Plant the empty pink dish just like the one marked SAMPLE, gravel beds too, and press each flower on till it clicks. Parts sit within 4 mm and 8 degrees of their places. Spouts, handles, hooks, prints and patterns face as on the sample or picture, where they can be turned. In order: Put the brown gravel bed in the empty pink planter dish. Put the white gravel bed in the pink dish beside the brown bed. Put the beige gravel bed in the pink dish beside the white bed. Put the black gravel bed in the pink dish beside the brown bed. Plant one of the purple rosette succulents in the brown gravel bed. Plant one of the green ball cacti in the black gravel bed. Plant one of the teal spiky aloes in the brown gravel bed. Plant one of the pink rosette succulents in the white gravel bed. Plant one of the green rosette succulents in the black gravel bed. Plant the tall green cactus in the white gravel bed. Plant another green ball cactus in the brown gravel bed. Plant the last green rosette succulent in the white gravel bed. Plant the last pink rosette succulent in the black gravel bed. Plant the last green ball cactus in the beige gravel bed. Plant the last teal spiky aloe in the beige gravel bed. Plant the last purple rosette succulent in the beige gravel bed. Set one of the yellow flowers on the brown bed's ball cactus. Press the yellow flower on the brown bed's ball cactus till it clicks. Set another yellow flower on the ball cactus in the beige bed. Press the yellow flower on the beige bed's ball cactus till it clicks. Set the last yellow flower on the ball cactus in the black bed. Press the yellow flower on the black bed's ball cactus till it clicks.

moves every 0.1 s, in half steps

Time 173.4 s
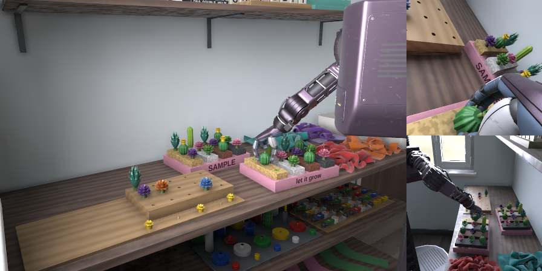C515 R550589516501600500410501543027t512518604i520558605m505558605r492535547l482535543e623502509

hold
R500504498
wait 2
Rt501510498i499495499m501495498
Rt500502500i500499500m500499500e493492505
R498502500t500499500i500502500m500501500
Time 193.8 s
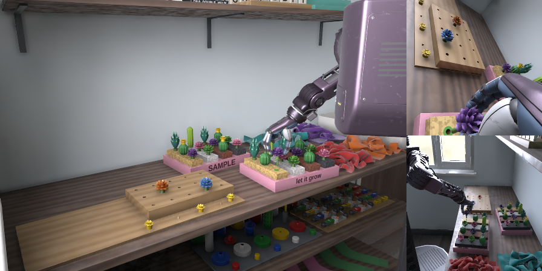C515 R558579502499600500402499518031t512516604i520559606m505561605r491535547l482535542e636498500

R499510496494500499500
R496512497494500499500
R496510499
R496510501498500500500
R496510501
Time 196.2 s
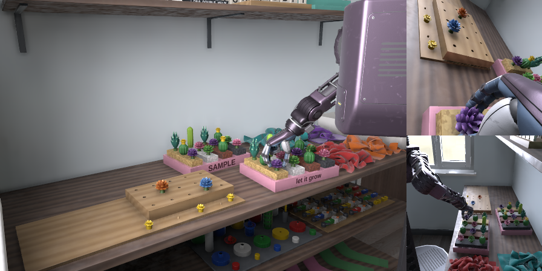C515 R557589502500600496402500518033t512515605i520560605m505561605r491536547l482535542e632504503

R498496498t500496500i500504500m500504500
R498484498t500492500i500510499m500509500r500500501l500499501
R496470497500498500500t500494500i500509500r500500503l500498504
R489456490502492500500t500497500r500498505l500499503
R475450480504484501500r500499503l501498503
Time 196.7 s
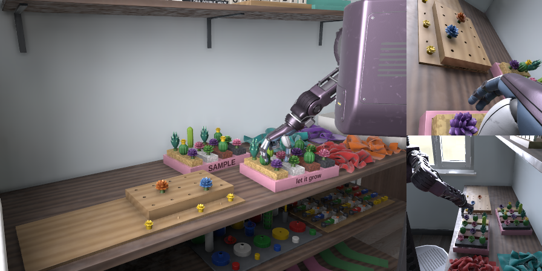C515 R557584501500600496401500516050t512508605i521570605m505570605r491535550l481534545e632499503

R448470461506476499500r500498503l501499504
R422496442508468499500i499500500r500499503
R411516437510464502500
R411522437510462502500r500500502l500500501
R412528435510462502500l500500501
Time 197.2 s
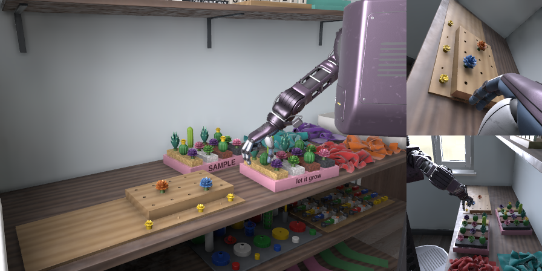C515 R539583488499600504401499488050t512508605i520570605m505570605r492534555l482533549e613502513

R414530435510462502500
R419534438508466503500e369524517
R428538443506470503500e388532504
R446542457504478501500
R466538472504486501500
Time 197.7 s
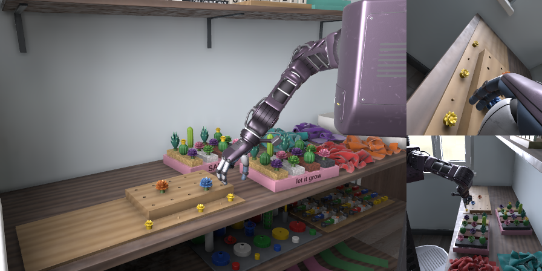C515 R520592474496599509408500461050t512508605i520570605m505570605r492534555l482532550e582509517

R484524487
R497510495
hold
hold
R500498498
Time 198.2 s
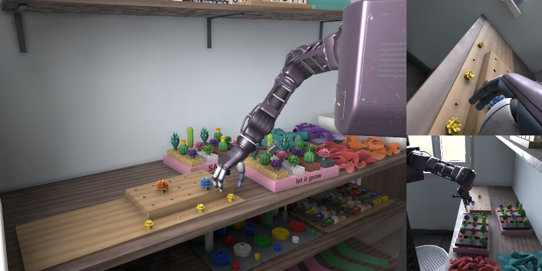C515 R518595473495599510409500459050t512508605i520570605m505570605r492534555l482532550e579511516

R500498498500498500500
R500502498t500505500i500495500m500495500
R500514498
R503526496i500495500m500495500
R501532496t500504500i500495500m500496500
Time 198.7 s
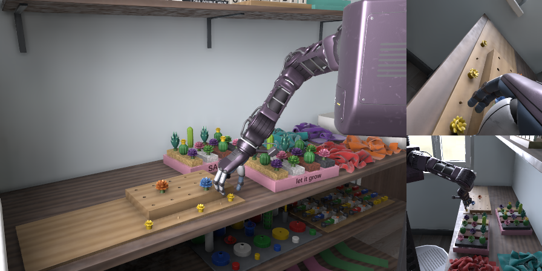C515 R518599473495599510409500458040t512513605i520565605m505565605r492534555l482532550e578513516

R500534498t500504500m500496500
R500526498t501500500i500499500m500500501
R500518498t501505500i500497500m500498500l500500499
Rt501500500i501500500m501500500l501500500
R500502498t500506499i500497499m500496499
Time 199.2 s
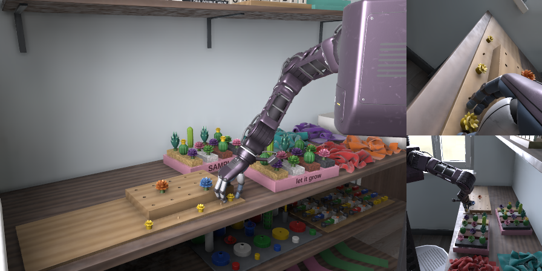C515 R518604472495599510409500458033t513517605i520561605m506562605r492534555l482532550e576516515

Rt499500500i500501500m500499500
hold
hold
Rm500501500
hold
R502500498
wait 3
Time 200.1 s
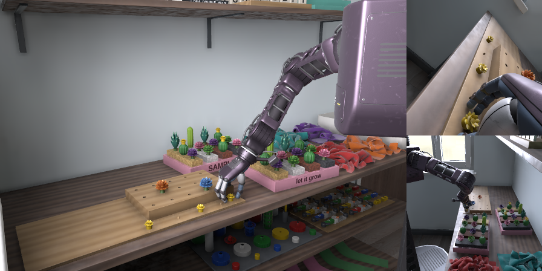C515 R518604472495599510409500458033t512517605i520562605m505562605r492534555l483532550e577517515

Rt500513500i500488500m500488500
hold
Rt500505500i500495500m500497500
Rt501506498i499497499m500498499r500500499l500501499
Rt501509497i499496498m500496498r500500497l500500498
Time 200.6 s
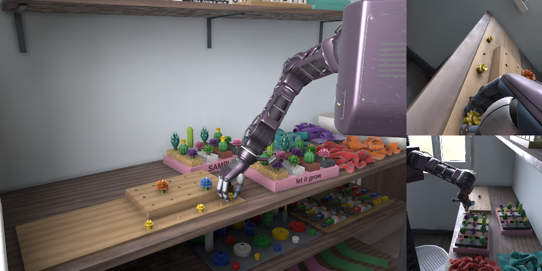C515 R518604472495599510409500458011t513529604i519552605m505553605r492534555l482533549e577516515

Ri500495499
Rt500505499l500500498
Rt500503499i500499500r500500498l500500498
Rr500500498
Rt500503499m499497499r500501498l500501499
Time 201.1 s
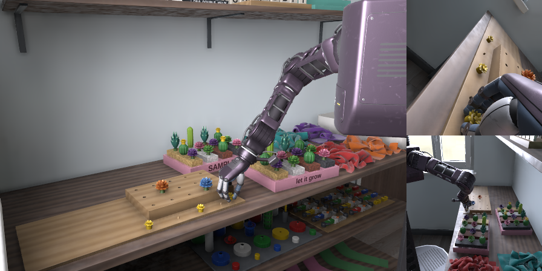C515 R518604472495599510409500458009t513530604i520550605m506552605r492534551l482533546e577517515

Rl500501499
R500496498
R500478498
R500458500t500502500
R506434503
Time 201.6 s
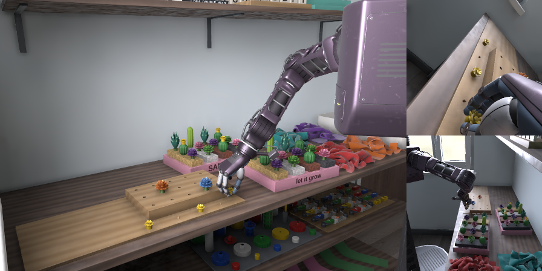C515 R518598473495599510409500458009t513529604i520550605m505552605r492534550l482534546e578514516

R519422509500502502500
R546428526
R572442544498502502500
R588456553498504502500t499504499
R594466556497504504500t499505499
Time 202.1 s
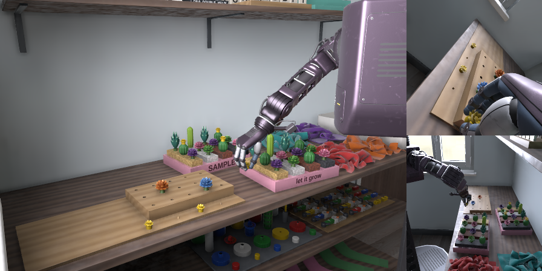C515 R534583482494599509408498460009t513529604i520550605m505552605r492534550l482534546e603504516

R596474557t499506498i500498499
R590478556498502502500m501496499r500501499l500501499
R566484543500502502500
R540490529m500495498r500501498
R525494518t500504499i500499500
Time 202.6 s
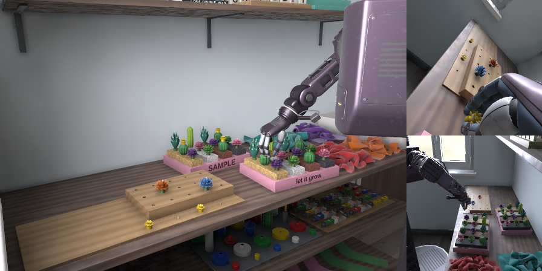C515 R552578494491599508408495462008t512530604i520550604m505552605r492536549l482535545e624492508

R526494516500502498500t500503499m500496498r499500500e482450501
R526494514500502500500t500502499i500500501m500497499r500499501e462438508
R524496514500502500500l501499501e450436510
R526496516r500500501e444440509
R548492530500502500500i499499499r500500501
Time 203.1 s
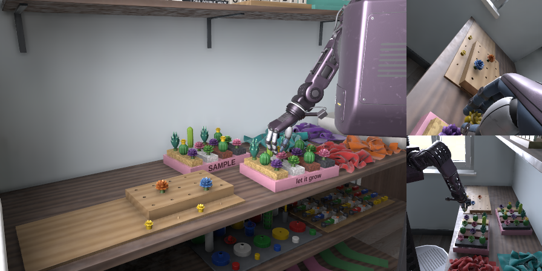C515 R559576499491599508407495463009t513529604i520550605m505552605r492535550l482534545e616477509

R576484545498502502500
R594482554498502502500
R598484557498502502500
R592490556498502502500
R585500553498502502500t500504499
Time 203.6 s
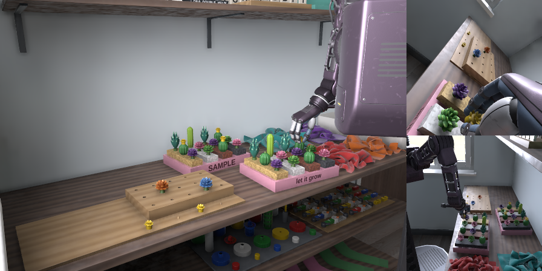C515 R582573513489599506407492465009t513529604i519550605m505552605r492535550l482534546e608466507

R566514541t500505499i500499500m500496499
R544526528t500506499i500498500r500500499l500500499
R520522512t500504499
Rt499502500i500499500
Rt499503499
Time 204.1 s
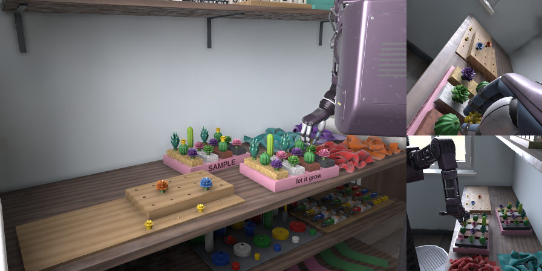C515 R590577519489599505406491466009t512529604i520550605m506552605r492535549l482534545e609472510

Rt500504499r500500501l500500501
Rt500504499m500497499
hold
hold
R496500499i500500499
Rm499496498
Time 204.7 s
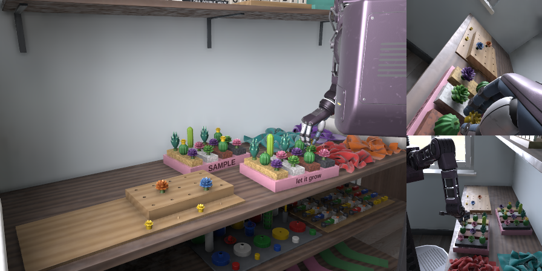C515 R590577519489599506406492466009t512529604i520550605m506552606r492535550l482534546e609472510

Rt500503499m499497498
hold
Ri500499500
hold
R501504494
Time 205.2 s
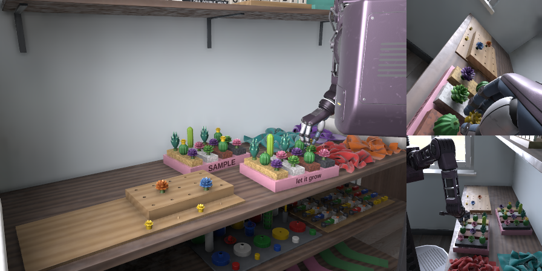C515 R590577519489599506406492466009t513529604i520550604m505552605r492535550l482534546e609472510

R506516489502502498500
R506522487503502496500
R499518492
R494510497
R492504499
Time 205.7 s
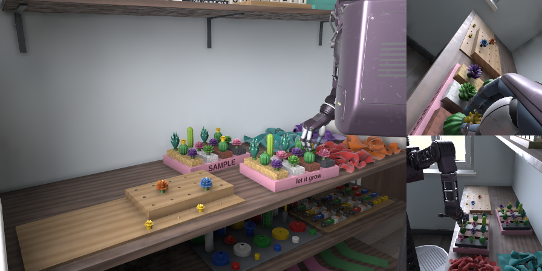C515 R590581517491599507406493466009t513529604i520550605m505552605r492535550l482534546e610474510

R494504499
R498506498
R500506498
hold
hold
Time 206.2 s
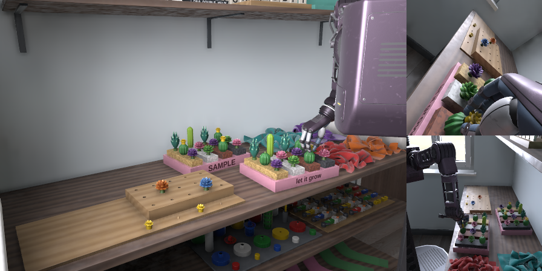C515 R590582517491599507406493466009t513529604i520550605m505552605r492535550l482534546e610476511

hold
Rt500502499m500498499
Rt500501500m500499500
R498502498t500498500i500502500m500502500
Rt500496500i500504500m500504500
Rt500490500i500509500m500509500r500500501l500500501
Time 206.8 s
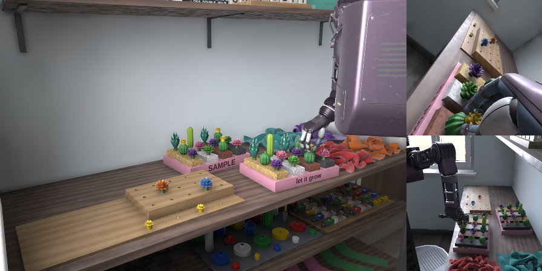C515 R590583517491599507406493466013t512527604i520551604m505554605r492535550l482534546e610476511

R500496500m500507500r500499502
R498486500498500498500i500506500r500499504l500500502
R496474499497500495500i500503501
R494470499492500488500
R492470501488500484500t500499500r500500501l501499502
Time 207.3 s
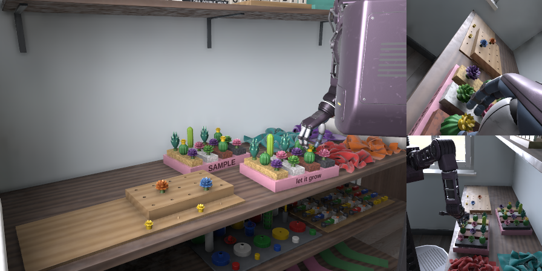C515 R590579517495600504406496467029t512519604i520560605m505561605r492534554l482534548e608472510

R492480501492500488500r500500501
R494492501497500495500l500500501
Rl500500501
R500500498
hold
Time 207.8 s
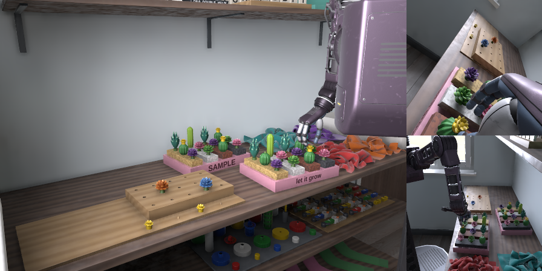C515 R589576518500600500406500467030t512518604i520560605m505561605r492534555l482533550e605469509

Rt500504500i500494500m500496500
hold
R500502498i500494499m500496500
Rt500503500i500494499m500496500
R498502500t500503500i500495500m500496500
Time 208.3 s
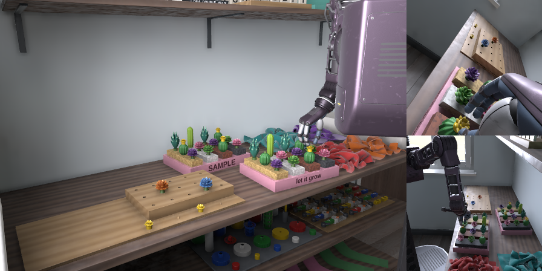C515 R589577517500600500406500467019t512522604i520553605m505556605r492534555l482533550e606469510

R498502500t500503500m500495500
R498502498t500503500i500497500m500495500
Rt500503500m500495500
R498502498t500504500i500498500
R498506498t500504500
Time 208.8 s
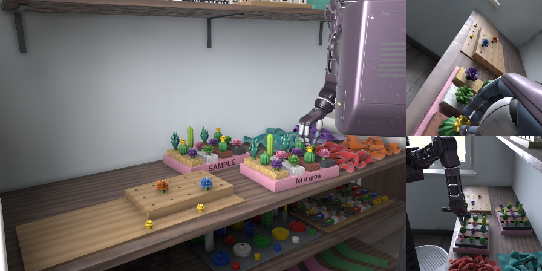C515 R589577518500600500406500467009t513527604i520548605m505549605r492534555l482533550e606470510

R498508498t500504500
R498508498t500503499i500498499m500498499
R500510498t501508497i499495498m500496499r500501498l500500498
R500512498t502514494i498492497m500494498r500500497
R500512500t502512496l501500498
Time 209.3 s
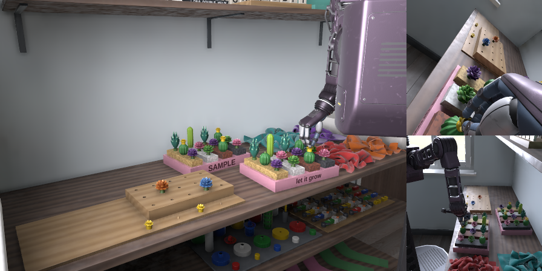C515 R589579517500600500406500467000t512533603i520546605m505542602r492534554l482533549e606471510

R498510500t501505499i499496499m500501501r500500498l501500498
Rt501502500i500497500r500500498
Ri500497499r500501498
Rl500501499
R496506499m500502502
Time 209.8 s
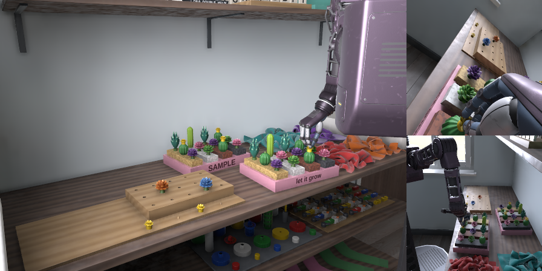C515 R590579517500600500406500467000t512533603i520546605m505542602r492534551l483533546e606471510

R496484499t501498500i499502500m501506502r500500501l500500501
R492458497t501490502i501510501m501514503r500500503l500499502
R469450481t500484502i500515501m500517502l500499502
R444460460502500500500i500513500m500513501r499500503l500499502
R422484446t500492500
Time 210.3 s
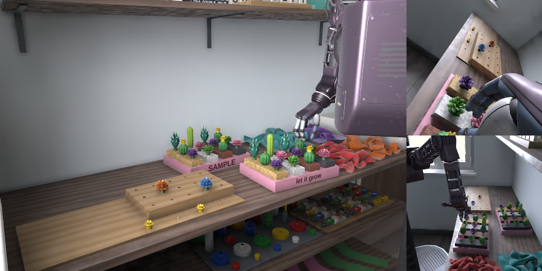C515 R584571514500600501406500467026t512520605i520559605m505559606r492534554l482532548e604463507

R411502440502502500500l500500501
R405514440502502502500r500500501
R408518442504502503500l500501501
R425514451
R446510461
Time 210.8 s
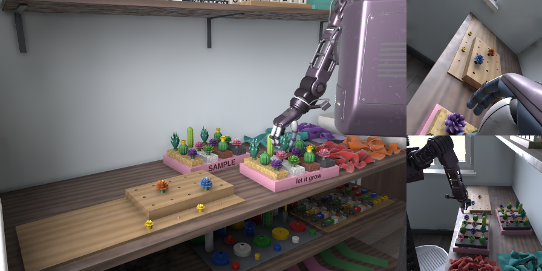C515 R562574500499600503405500468032t512517604i520562605m505561606r491534555l482533550e611469508

R457508468
R457510468
R448512461502500500500
R431516450
R415516447504502503500
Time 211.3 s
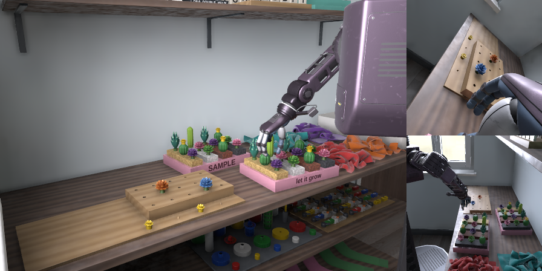C515 R549577491499600504405500468032t512517604i520562605m505561606r491534555l482533550e620490510

R406518444506502503500
R402518441
R403518439504502501500
R407518440504502501500
R407518438504502503500
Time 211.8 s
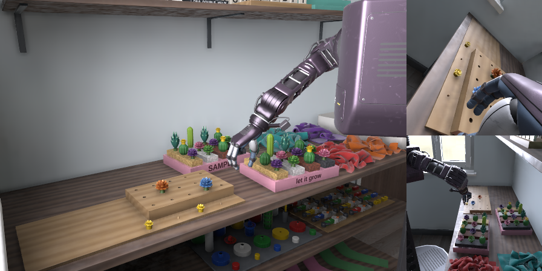C515 R525581476498600508405501469032t512517604i520562605m505561606r491534555l482533550e595507517

R407522438504502503500
R407526438
R413528441
R420534444502500500500
R435538455
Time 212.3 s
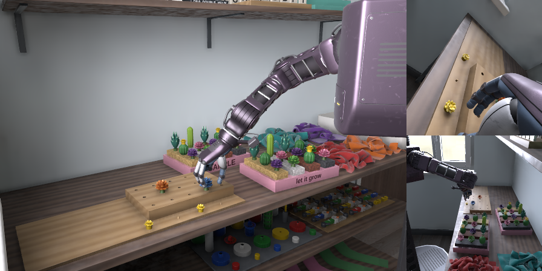C515 R502589461497599510405500470032t512517604i520562605m505561606r491534555l482533550e566519512

R457540468502500502500
R477534482502500502500
R491518492
R498504498
hold
hold
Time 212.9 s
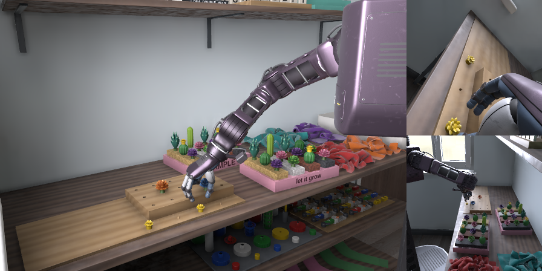C515 R496595457497599511405500470032t512517604i520562605m505561606r491534555l482533550e559525508

hold
hold
R502500498
hold
hold
R500498498
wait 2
R503512496
R503526496
R503536496
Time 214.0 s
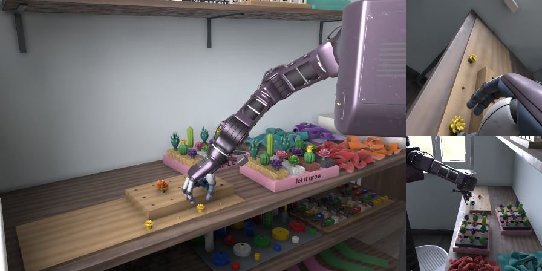C515 R496598457497599511405500470032t512517604i520562605m505561606r491534555l482533550e559527507

R501534496e495516491
R501526496e495510493
R500518498
hold
R500502498
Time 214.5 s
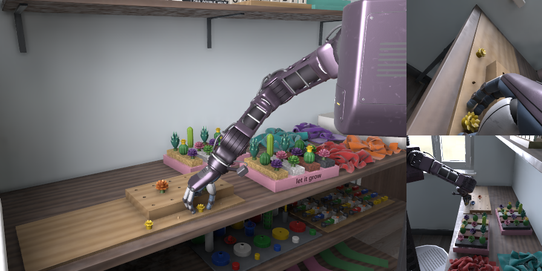C515 R496604456497599511405500470032t512517604i520562605m505561606r491534555l482533550e559529505

hold
hold
Rt500512500i500489500m500488500
hold
Rt500508500i500490500m500494499
Rt500504500i500495500m500496499
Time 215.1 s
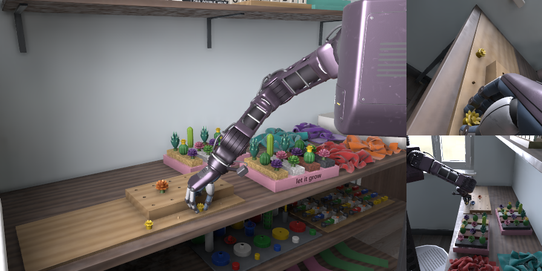C515 R496604456497599511405500470012t512527605i520551605m505552605r491534555l482533550e559529505

Rt500503499i500500499m500497499
Rt501507498i499499499m500495499r500500498l501500498
hold
Rt501507498i499497499m500495498r500500498l501500498
Rt500506498i500496499r500500498l500500498
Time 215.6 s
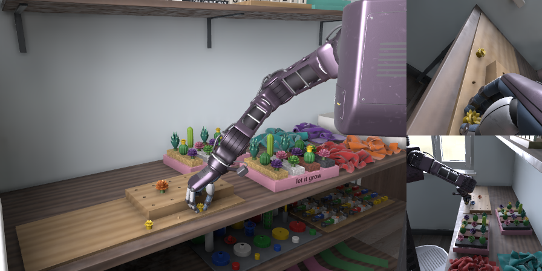C515 R496604456497599511405500470010t513529604i519551605m506550606r491534553l482533548e559529505

Rr500500498l500500498
Rm499495498r500500498l500500498
R500496498
R500480498i499498500r500500498l500501498
R500460500
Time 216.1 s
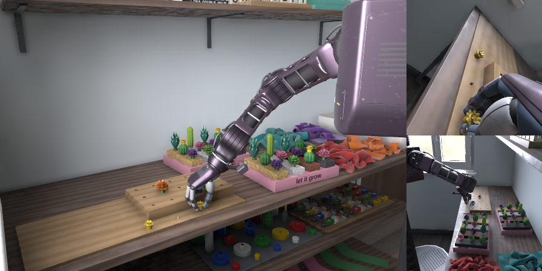C515 R496601456497599511405500470009t513528604i520550605m505550605r492534550l482534545e559529506

R506438503500502502500
R512424510t499506498i500498499r500501499l500501499
R533428532500502502500
R556440556498502502500
R571454571498504502500
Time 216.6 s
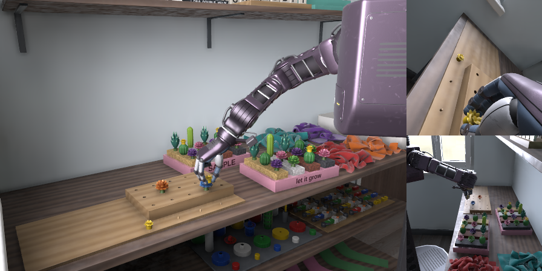C515 R504585465495599510404498472009t512528604i520550605m505550605r492535549l482535544e569518513

R575464573498504502500
R575472573500504502500
R575476575500502502500
R575478575499502504500
R576478578497504504500
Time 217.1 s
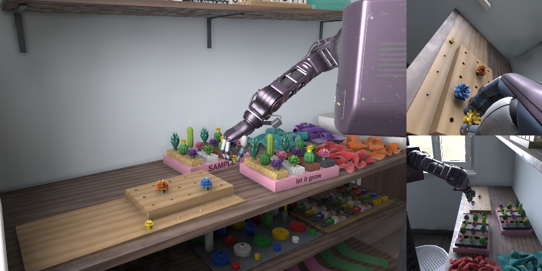C515 R523578485492599509403495475009t512528604i520550605m505550605r492535549l482535544e598505517

R576478578498504502500
R574478577498504502500e596454471
R571482573e576450470
R570486568500502502500
R554492556500502502500
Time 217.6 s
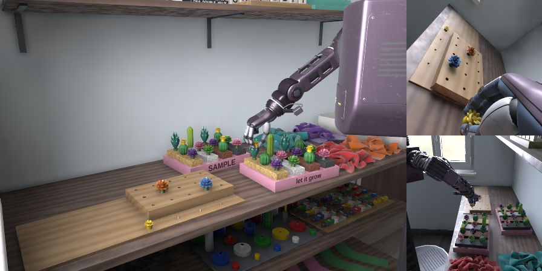C515 R543573504491599507403492478009t512528604i520550605m505550605r492535549l482535544e620491510

R536496542e506458491
R525500533
R526502527
R527504523500500500500
R525516520500502500500
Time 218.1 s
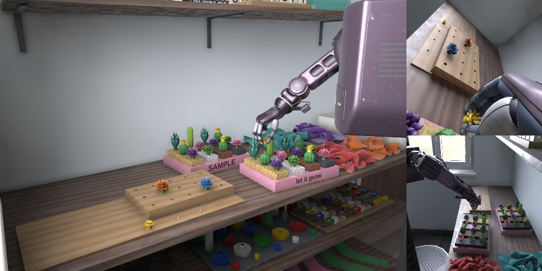C515 R550574513490599507403492479009t512528604i520550605m505550605r492535549l482535544e626489507

R519524519
R510520512500500500500
hold
R500500498500500500500
hold
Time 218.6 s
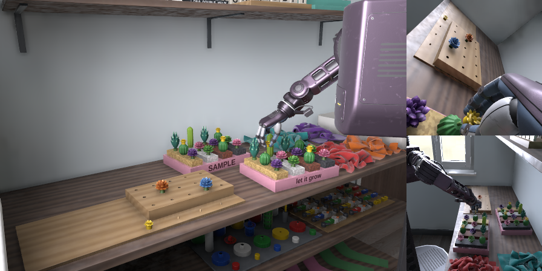C515 R552577515490599507403491479009t512528604i520550605m505550605r492535549l482535544e629493506

hold
hold
hold
R496500497
R494500497
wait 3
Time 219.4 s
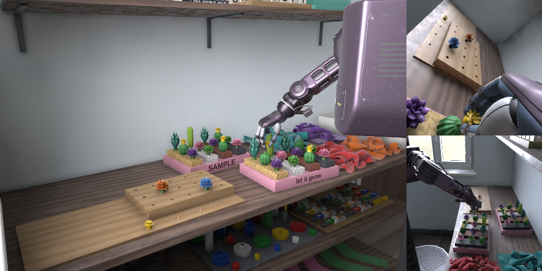C515 R552577515490599507403491479009t512528604i520550605m505550605r492535549l482535544e628493506

R497510495496500501500
R497522495494500501500
R494520499494500501500
R494512501
R494506501
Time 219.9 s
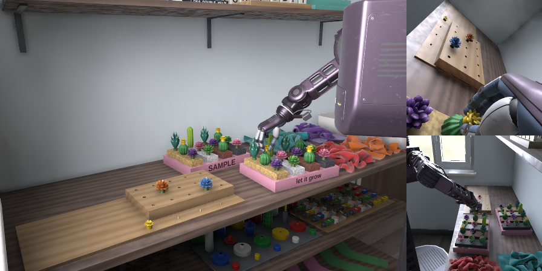C515 R551581515489599503403490479009t512528604i520550605m505550605r492535549l482535544e628498506

R494504499
R496504497
R500506498
hold
hold
